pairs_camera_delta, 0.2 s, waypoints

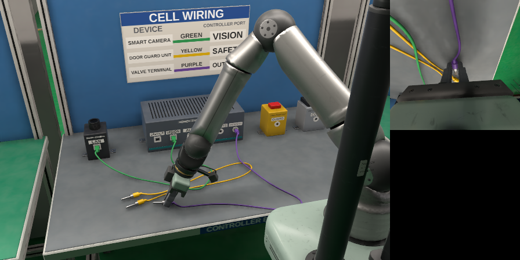R -83 216 1124, -41 79 45, 0 50 -87, 14. Base. Camera 1558, -1 -87 -49

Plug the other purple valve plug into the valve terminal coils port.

position x=+3 y=-11 z=-5 grip=-14 | base forward=+0 left=+0 turn_left=+0.0
